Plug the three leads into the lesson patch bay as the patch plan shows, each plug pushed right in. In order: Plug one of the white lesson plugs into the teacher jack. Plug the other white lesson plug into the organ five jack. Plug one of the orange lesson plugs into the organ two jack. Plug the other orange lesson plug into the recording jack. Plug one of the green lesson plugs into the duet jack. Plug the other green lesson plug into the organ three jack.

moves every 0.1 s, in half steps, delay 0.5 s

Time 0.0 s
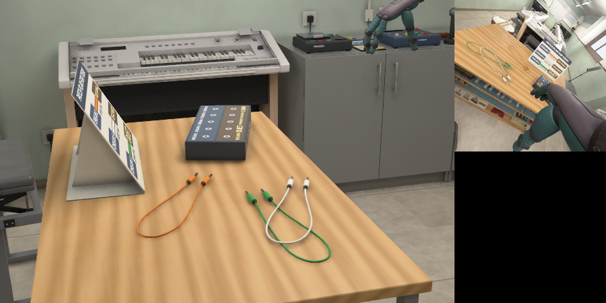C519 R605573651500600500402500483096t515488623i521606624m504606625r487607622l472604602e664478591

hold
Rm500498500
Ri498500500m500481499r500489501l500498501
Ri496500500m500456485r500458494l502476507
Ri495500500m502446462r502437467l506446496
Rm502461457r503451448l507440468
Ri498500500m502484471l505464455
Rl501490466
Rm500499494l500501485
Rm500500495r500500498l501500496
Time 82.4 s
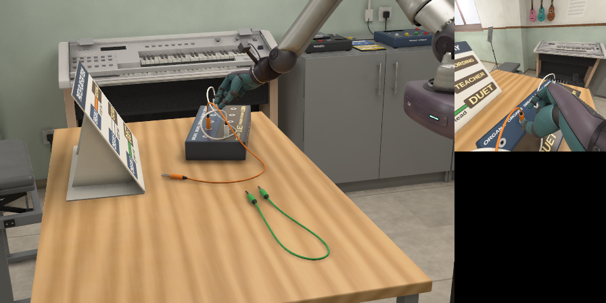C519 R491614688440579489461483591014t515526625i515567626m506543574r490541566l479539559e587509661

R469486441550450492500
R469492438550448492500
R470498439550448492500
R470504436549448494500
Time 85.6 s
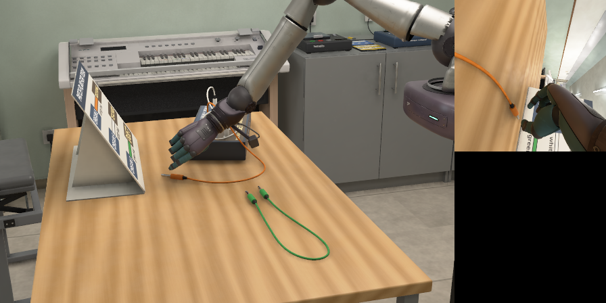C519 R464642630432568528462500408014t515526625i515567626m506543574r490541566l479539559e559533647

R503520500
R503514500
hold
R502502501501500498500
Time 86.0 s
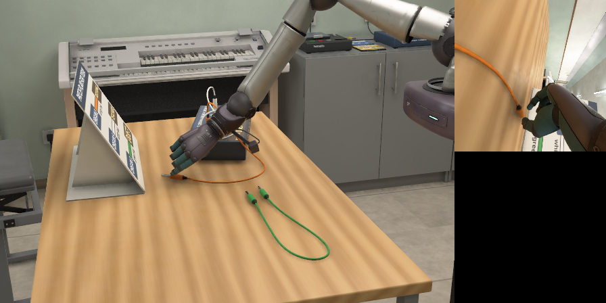C519 R464647630432568527463500407006t516532623i516562624m507543574r490540566l479539559e558537648

Rt501503500i500498500m500500499r500500499
Rt501507499i501494499m500500497r500500497l500500498
Rt501512497i501490497
R502502501500500500500t502512497i502488497m500500497r500500497l500500497
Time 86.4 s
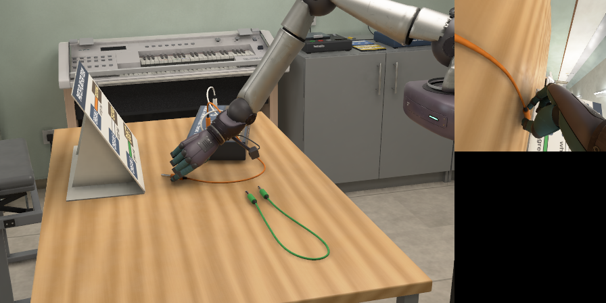C519 R464650630432568527464500407010t515529624i515565625m507543575r490540566l479539559e557539648

Rt503520492i504480492m500500497r500500497
Rt504529486i506470485m500500497r500500497l501500498
Rm500500497r500500497l501501498
Ri505469484m500500497r500500497l500501498
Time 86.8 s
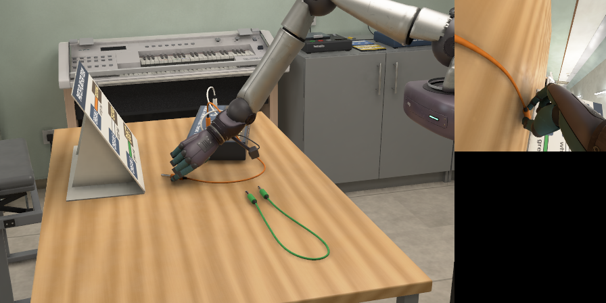C519 R464650630432568527464500407002t515535623i516561624m507543572r490540564l479539558e557539647

R503498502t504528486i506469484m500500497l500500498
R503492502m500500497r500501497l500500498
R503478502m500500497l500501498
R502458504498502499500t503525488i505472486m500501498e514470505
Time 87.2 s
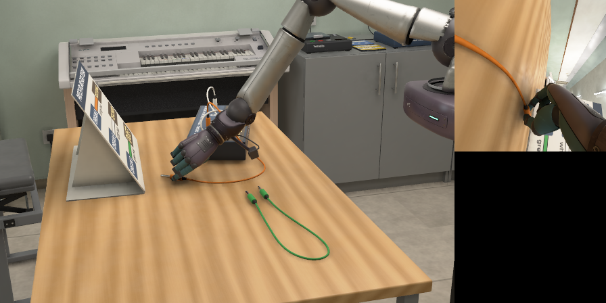C519 R464650630432568526464500407000t515538622i516560624m507544568r490540561l479540555e557539647

R502432514496508499500t502518493i503479491m500501498r499501498l500501498e523452509
R504412528491518499500t502510497i502487496
R505392551482532497500m500501499r500501499l500501499
R508382570476544495500r500502500
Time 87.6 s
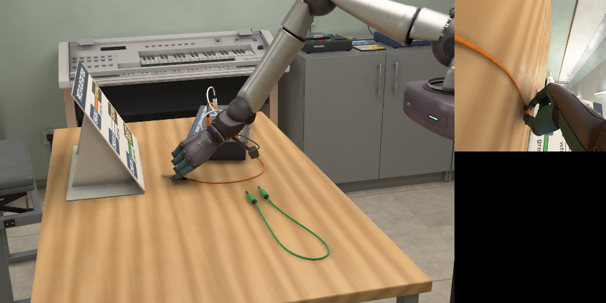C519 R464649630432568527464500407000t515538622i516560624m507544564r490541557l479541552e557538647

R512380585469554495500t501514495i502486495
R514386589465558497500
R518398592463560500500
R520408591462560502500
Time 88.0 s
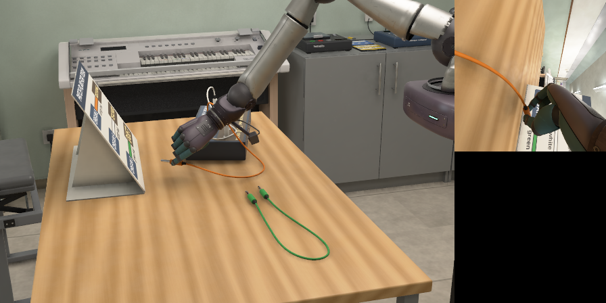C519 R464635634435570529455496411001t515536623i516559625m507545562r490542556l478542550e562528649

R522420590460560503500
R524430589459560505500
R527444586459558505500
R529456586458556507500
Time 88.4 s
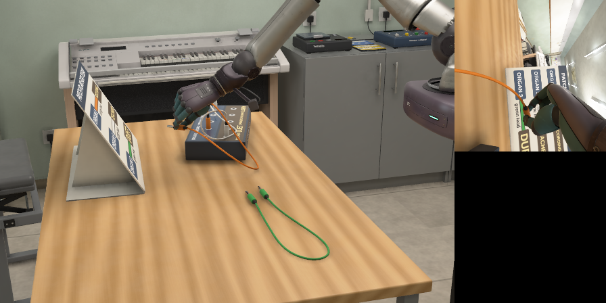C519 R467616650448578534429481432001t515536623i516559625m507545562r490543556l478542550e573515651

R532466582458556507500
R532474585457556508500
R533480581457556508500
R535486582457554511500
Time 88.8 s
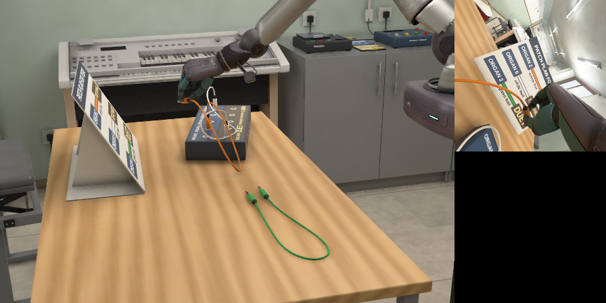C519 R471604665457585531411467468001t515536623i516559625m507545562r490543556l478542550e580507651

R536488580457554511500
R539494580456554513500
R540496578455554514500
R541500577457554516500
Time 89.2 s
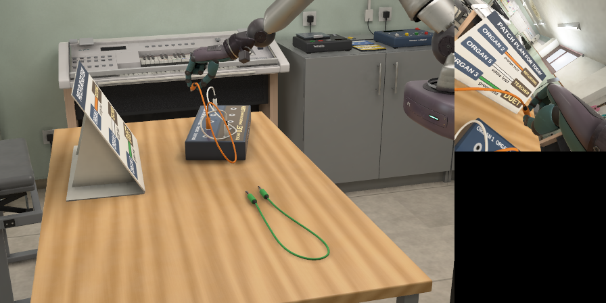C519 R476600679462590521409460508001t515536623i516559625m507545562r490543556l478542550e584504651

R543502578458554517500
R542506575458554517500
R543510573457554518500
R543516573458554521500
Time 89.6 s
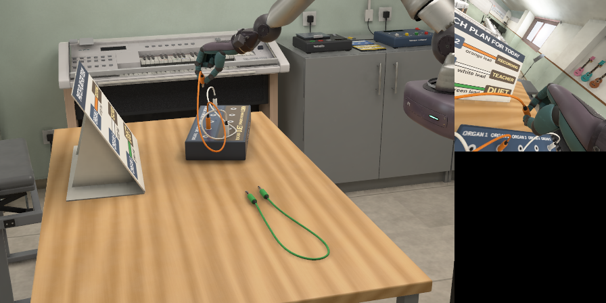C519 R482599693461591509421461547001t515536623i516559625m507545562r490543556l478542550e586503652

R546522573459554522500
R546528570459552522500
R544536566462550522500
R543546560464548519500
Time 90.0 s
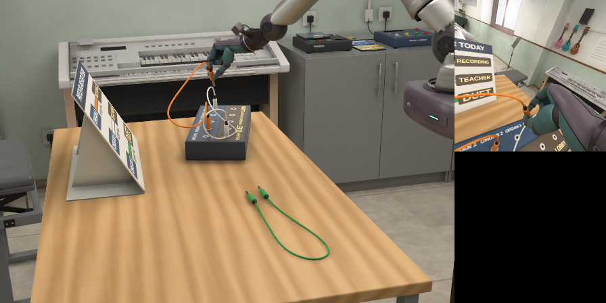C519 R489599706453588500445471578001t515536623i516559625m507545562r490543556l478542550e587503654

R538556550469540515500
R532564538476534512500
R524564525484522508500
R515560513491514506500
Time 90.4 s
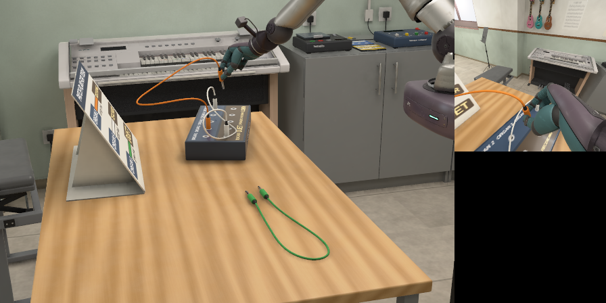C519 R496604718440580495476488596001t515536623i516559625m507545562r490543556l478542550e587506658

R508548506
R504536501
R502522497
R502512497
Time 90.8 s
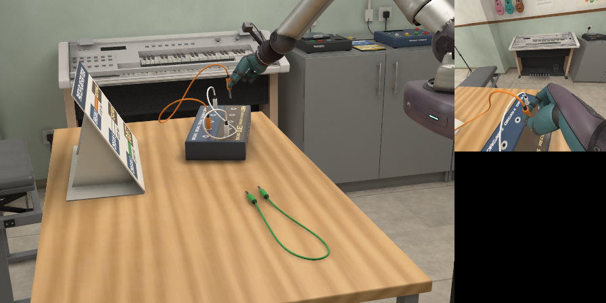C519 R501615726433574497497502600001t515536623i516559625m507545562r490543556l478542550e585513663

R501506498
R503502500
hold
hold
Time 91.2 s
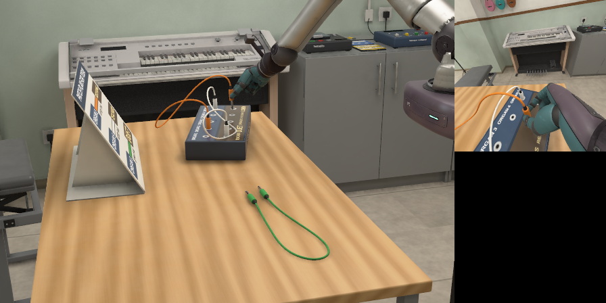C519 R502622727432574497500504600001t515536623i516559625m507545562r490543556l478542550e584517666

hold
hold
hold
hold
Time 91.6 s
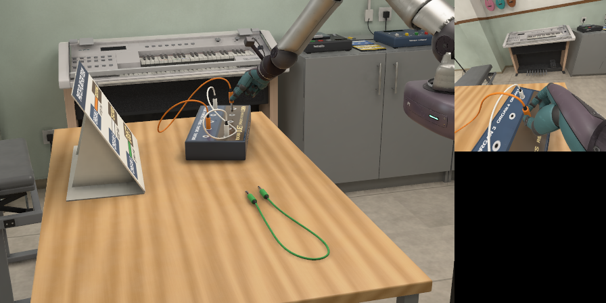C519 R502623727432574497500504600001t515536623i516559625m507545562r490543556l478542550e584518667

hold
hold
hold
hold
